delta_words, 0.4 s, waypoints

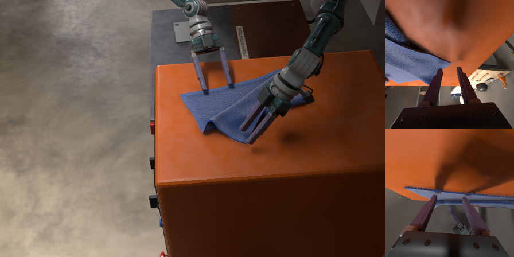R 21 921 1024, 23 57 -79, 96 0 28, 64. L 94 909 821, -55 82 -18, 31 0 -95, 36. Camera 2166, -4 73 68, 100 5 0

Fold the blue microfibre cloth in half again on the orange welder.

R right 1 down 12 away 2 L left 1 down 22 near 2 tipaway 0
